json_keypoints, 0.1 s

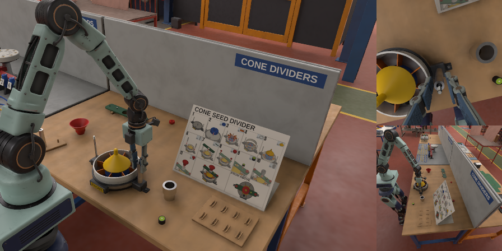R 412 -75 964, 0 0 -100, 0 -100 0, 30. Base. Camera -275 -724 1714, 72 46 -52, 56 -83 5
{"arm": {"points": [411.5, -74.8, 1083.9, 411.9, -50.0, 963.8, 412.2, -100.1, 963.9]}, "base": [0.0, 0.0, 0.000]}

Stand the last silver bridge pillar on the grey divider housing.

{"arm": {"points": [411.8, -74.9, 1083.8, 412.0, -46.0, 963.8, 412.2, -103.9, 963.8]}, "base": [0.1, 0.0, 0.000]}
